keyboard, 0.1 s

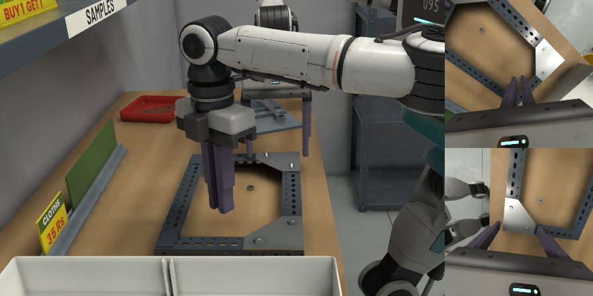R 82 430 934, 0 100 0, -99 0 12, 102. L -31 403 690, 0 100 0, 68 -1 -74, 12. Base. Camera 478, -3 41 91, 100 7 0

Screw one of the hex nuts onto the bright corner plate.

R> r7 w3 e1 L> x12
